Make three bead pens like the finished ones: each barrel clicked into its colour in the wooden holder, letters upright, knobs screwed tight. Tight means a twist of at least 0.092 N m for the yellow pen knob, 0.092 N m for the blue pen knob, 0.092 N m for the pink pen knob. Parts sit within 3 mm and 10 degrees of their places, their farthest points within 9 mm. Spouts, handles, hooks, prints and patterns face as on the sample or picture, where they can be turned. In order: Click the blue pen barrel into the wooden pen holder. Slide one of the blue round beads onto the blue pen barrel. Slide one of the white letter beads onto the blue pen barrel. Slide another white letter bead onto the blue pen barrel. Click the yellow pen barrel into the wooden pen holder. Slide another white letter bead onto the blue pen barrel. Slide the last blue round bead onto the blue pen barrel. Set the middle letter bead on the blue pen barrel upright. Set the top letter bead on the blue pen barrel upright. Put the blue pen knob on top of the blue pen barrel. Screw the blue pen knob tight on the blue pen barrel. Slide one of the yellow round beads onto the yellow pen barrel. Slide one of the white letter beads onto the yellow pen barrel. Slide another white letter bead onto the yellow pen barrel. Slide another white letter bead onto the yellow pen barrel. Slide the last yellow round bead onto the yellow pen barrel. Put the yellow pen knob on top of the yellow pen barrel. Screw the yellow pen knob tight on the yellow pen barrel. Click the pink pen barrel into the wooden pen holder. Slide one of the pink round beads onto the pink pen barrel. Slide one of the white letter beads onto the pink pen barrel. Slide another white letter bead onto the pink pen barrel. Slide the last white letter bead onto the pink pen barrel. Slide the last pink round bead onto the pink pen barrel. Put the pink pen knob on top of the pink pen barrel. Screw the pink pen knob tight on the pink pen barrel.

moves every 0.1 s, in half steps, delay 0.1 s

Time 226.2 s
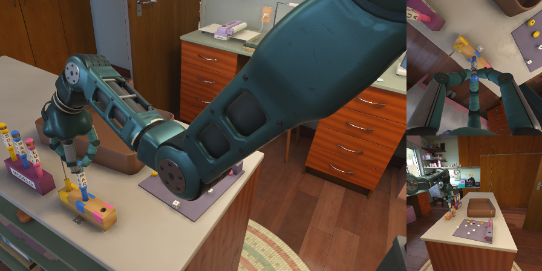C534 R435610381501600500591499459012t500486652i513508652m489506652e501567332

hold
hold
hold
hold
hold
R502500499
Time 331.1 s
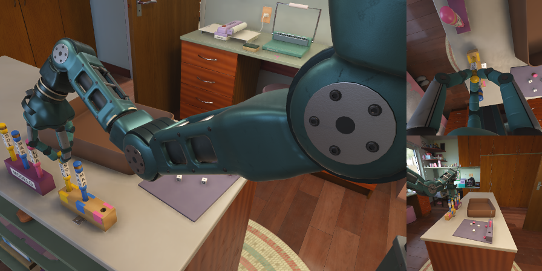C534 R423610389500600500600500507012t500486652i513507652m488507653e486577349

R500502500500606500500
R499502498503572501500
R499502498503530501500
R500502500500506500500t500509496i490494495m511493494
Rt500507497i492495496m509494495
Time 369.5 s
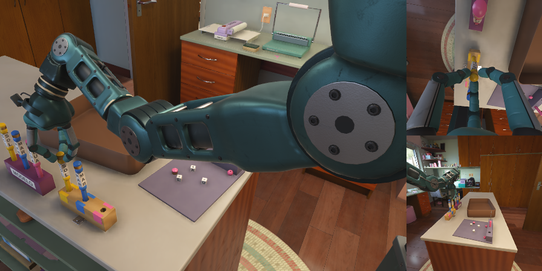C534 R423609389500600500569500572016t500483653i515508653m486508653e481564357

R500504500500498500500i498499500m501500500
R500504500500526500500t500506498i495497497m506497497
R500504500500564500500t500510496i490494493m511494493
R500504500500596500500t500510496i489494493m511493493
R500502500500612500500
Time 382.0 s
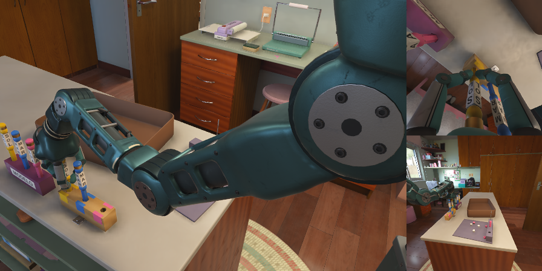C534 R423631389500600501597500476006t500488652i510506652m490506651e489585343

R500512500500506500500
R500510500500508500500i473483479
R500510500499506498500t500522487i473483479
Ri473483479
Ri473483479
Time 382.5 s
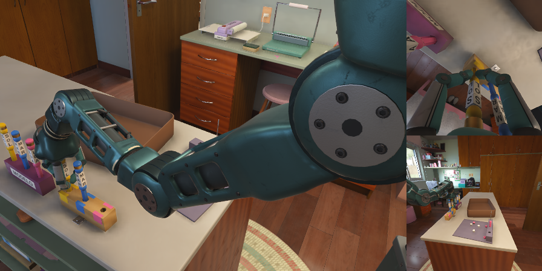C534 R423631389500600501596500471006t500489652i510506652m490506651e489586342

Ri473483479
Ri473483479
Ri473483479
R500506500i474483479
R500504500i474483479
R500502500i474483479
R500502500500502500500i474483479
Ri474483479
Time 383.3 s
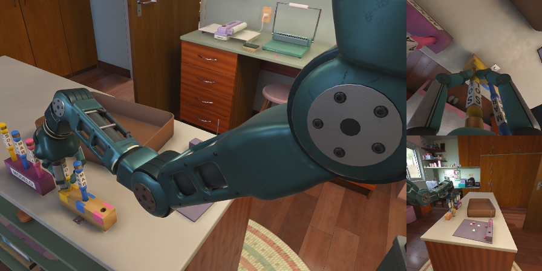C534 R423631389500600500596500471006t500488652i510506652m490506651e489585342

Ri474483479
Rt500517490i479486485m520488486
Rt500506497i492495496m507496496
Rt500499500i501500500m499500500
Rt500499500
R500504500t500499500i501501500m499501500
Rt500498499i501501499m499501499
Rt500494500i505503500m495503500
Rt500490500i509505500m491505500
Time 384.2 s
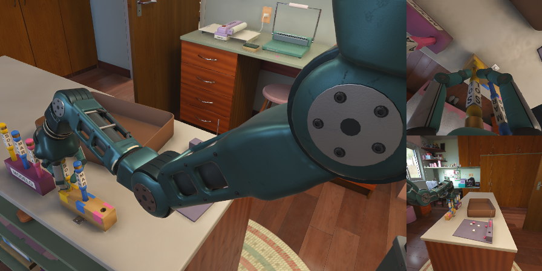C534 R423631389500600501596500471012t500485652i512507652m488507652e489586342

Rt500492501
Rt500496500
R500498500m498501501
R500482500
R500462500
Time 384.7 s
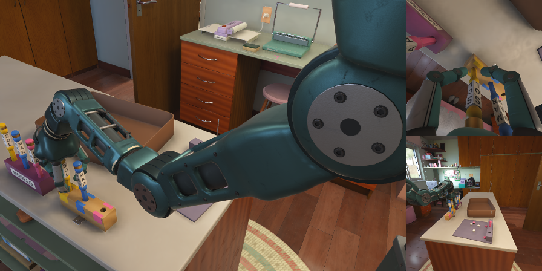C534 R423630389500600500596500471031t500476652i521512652m479512652e489585342

R500442500
R500428500
R500422500
R500424500
R500436500
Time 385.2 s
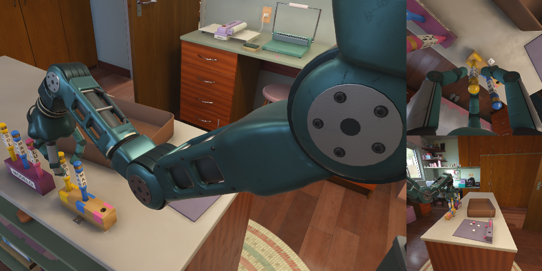C534 R423615389500600501596500471031t500476652i521512652m479512653e487582344

R498450501
R499472498
hold
hold
hold
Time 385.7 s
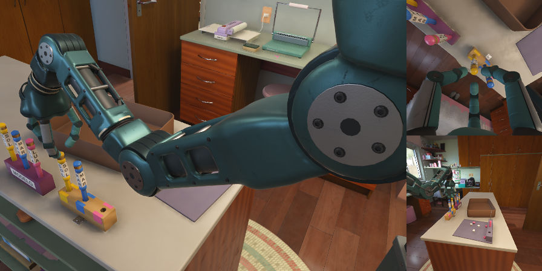C534 R423603389500600501596500471031t500476652i521512652m479512653e484578346

Rt500491500i506504500m494504500
hold
hold
hold
hold
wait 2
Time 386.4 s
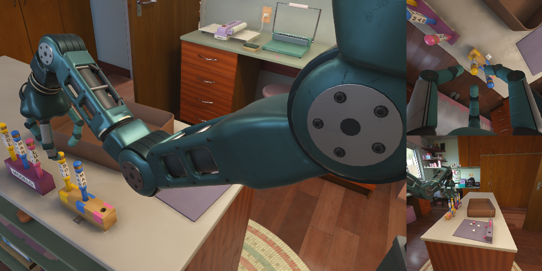C534 R423603389500600501596500471046t500467652i527515652m473515653e484578346

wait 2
R521502512
R544502525500498500500
R572502539498496501500
R588502549
R597504552500496500500
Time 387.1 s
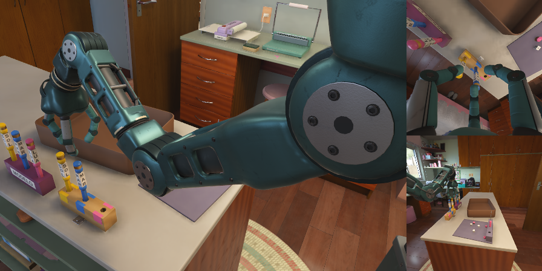C534 R433603395500600500596500472047t500467652i527515652m473515653e489580349

R597504552
R599502552499496498500
R600502553499496498500
R598502554500496500500
R598504554500496500500
